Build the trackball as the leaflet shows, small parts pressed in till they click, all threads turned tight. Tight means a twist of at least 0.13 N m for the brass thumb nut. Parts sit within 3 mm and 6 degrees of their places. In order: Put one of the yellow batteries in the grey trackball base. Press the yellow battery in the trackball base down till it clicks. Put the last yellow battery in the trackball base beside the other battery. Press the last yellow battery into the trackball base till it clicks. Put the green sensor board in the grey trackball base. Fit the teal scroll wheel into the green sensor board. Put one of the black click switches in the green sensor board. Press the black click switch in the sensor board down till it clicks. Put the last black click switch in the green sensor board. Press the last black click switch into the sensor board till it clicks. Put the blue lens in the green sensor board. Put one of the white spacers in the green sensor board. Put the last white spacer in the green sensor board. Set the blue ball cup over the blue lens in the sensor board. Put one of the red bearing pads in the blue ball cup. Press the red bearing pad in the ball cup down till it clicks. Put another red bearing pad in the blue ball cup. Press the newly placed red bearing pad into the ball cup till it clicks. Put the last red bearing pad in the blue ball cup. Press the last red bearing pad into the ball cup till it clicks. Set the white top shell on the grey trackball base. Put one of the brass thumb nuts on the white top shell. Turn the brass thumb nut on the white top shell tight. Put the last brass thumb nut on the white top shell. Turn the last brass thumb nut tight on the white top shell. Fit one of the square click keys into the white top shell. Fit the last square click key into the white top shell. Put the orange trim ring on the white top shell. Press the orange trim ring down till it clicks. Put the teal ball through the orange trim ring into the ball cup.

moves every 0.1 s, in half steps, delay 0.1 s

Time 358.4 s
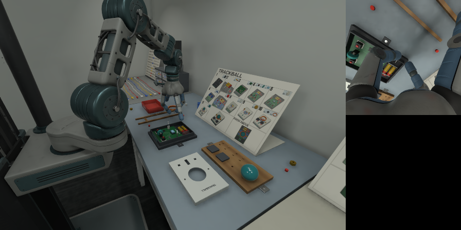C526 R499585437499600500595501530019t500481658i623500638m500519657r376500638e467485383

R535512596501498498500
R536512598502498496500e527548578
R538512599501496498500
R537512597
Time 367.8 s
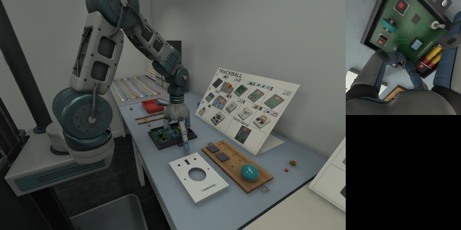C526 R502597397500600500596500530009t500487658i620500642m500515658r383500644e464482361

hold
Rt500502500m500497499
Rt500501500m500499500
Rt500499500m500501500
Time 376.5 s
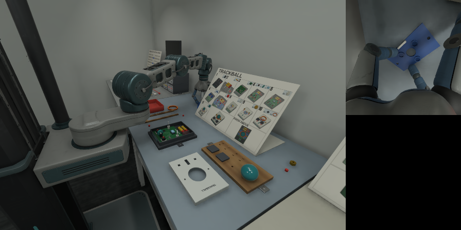C526 R548601503501600507402500518041t500470658i624500638m500530658r376500639e503529442

Rt500504498i498500501m500493497r502500501
Rt500506497i494500505m500490496r506500505
Ri493500506r507500506
Ri493500505r507500505
Ri493500505r507500505
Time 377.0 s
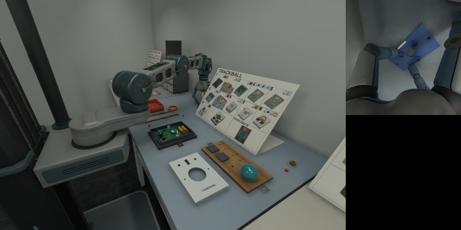C526 R548601503501600507402500518041t500470657i618500643m500530657r382500643e503529442

Ri493500505r507500505
Ri493500505r507500505
Ri493500505r507500505
Ri493500504r507500504
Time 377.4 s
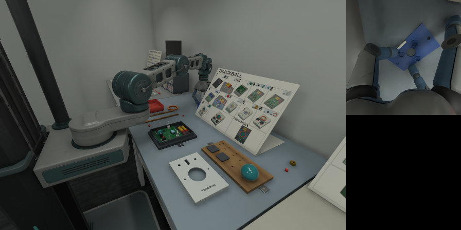C526 R548601503501600507402500518041t500470657i610500649m500530657r390500649e503529442

R500502500i493500504r507500504
R500500500i493500504r507500504
R500496500i493500504r507500503
R500492500
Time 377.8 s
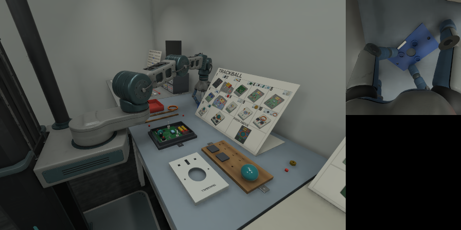C526 R548601503501600507402500518041t500470657i602500654m500530657r398500654e503529442

R500488500
R500486500
R500488500
hold
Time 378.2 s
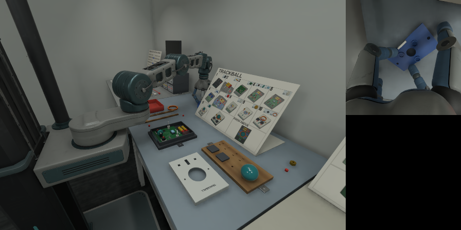C526 R548599503501600507402500518041t500470657i598500656m500530658r403500655e503528442

hold
R500498500
hold
R495498509
R485498524
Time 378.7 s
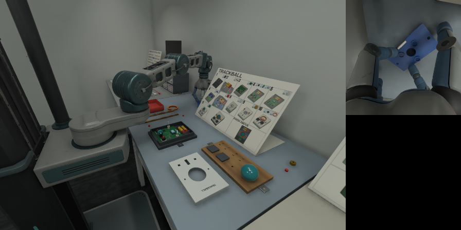C526 R548598503501600507402500518041t500470657i598500656m500530658r403500655e503528442

R471496525500506500500
R457492509500518500500
R448488475500532500500
R441486440500542500500
